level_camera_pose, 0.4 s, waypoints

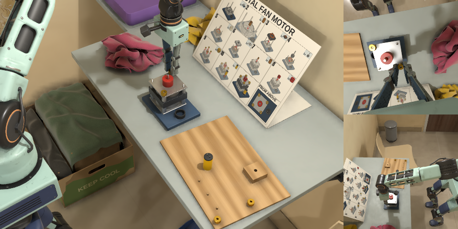R 0 971 1121, 1 100 1, -62 0 79, 17. Base. Camera 1092, 0 73 69, 100 0 0
R500743530501600501438500579017 B500500500

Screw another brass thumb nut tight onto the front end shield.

R500743530501600501438500579027 B499501500
